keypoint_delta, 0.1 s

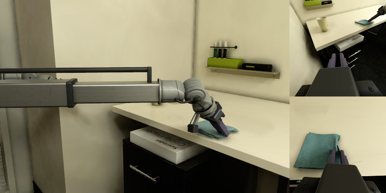R 274 310 821, 55 70 45, 57 7 -82, 16. L -269 254 1077, 86 47 19, 21 0 -98, 13. Camera 1068, 0 22 98, 100 0 0

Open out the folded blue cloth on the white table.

R501501500502500496497499503 L500500500
